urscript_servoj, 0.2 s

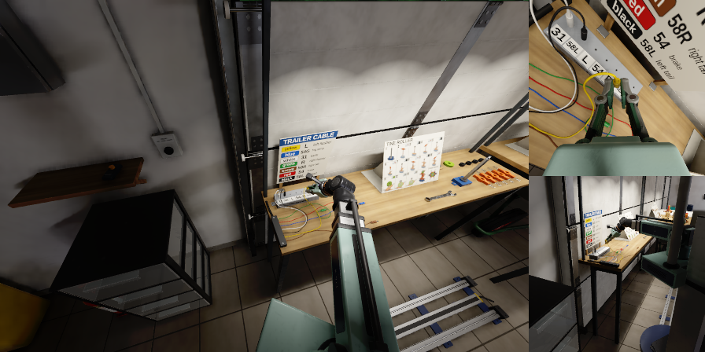R joints -9 89 26 34 30 -59 -86, 663 191 123, 44 49 -75, 90 -19 40, 11. Torso joints 614. Base. Camera 31 199 807, 66 25 -71, 35 -93 0
servoj([-0.1514, 1.5520, 0.026, 0.034, 0.5175, -1.0246, -1.4974])
rq_move(226)
set_torso([0.614])
set_base([0.000, 0.000, 0.0000])

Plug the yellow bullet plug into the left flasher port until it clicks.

servoj([-0.1782, 1.5221, 0.041, 0.049, 0.6580, -1.0952, -1.4104])
rq_move(255)
